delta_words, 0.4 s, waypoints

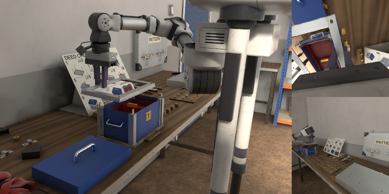R -162 249 1008, -1 100 1, -87 -2 49, 21. Base. Camera 445, 1 28 96, 100 -2 0

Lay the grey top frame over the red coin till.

R right 29 down 16 away 14 tipnear 1 tipright 1 close 20 B500500500
